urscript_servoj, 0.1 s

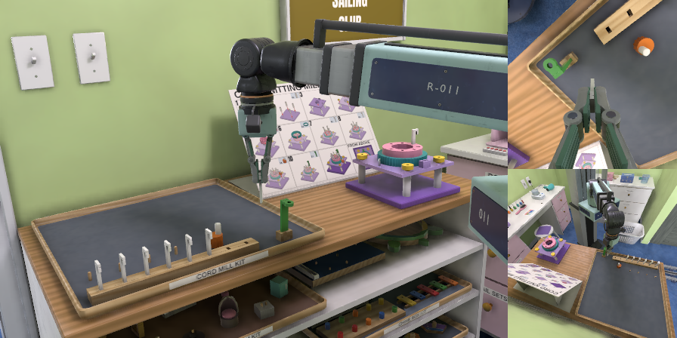R joints 34 97 38 38 1 -97 -123, 490 -299 140, 1 1 -100, 100 -3 1, 4. Torso joints 614. Base. Camera 471 619 421, 3 -96 -28, -100 -2 -5
servoj([0.6016, 1.6895, 0.038, 0.038, 0.0104, -1.6873, -2.1449])
rq_move(244)
set_torso([0.614])
set_base([0.000, 0.000, 0.0000])

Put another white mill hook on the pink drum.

servoj([0.7474, 1.7150, 0.038, 0.038, -0.0027, -1.7146, -1.8255])
rq_move(255)
set_base([0.000, 0.000, 0.0003])
